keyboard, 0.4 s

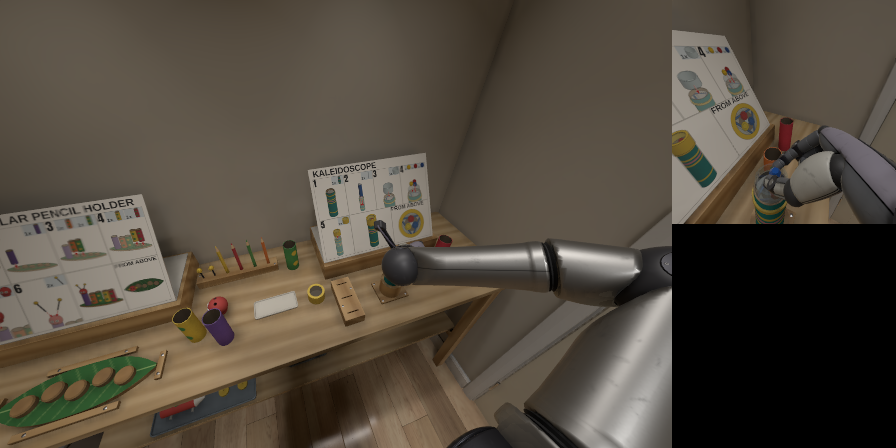R 171 438 421, -21 72 66, 95 0 30, 2, tips 14 28 104, 14 49 105, 6 38 53, -9 36 47. Base. Head -19 39. Camera 640, 0 63 77, 100 0 0

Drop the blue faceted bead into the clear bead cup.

> d5 f11 e1 x2 thumb 0 -6 2 index -2 7 3 middle 0 0 1 ring 0 0 1
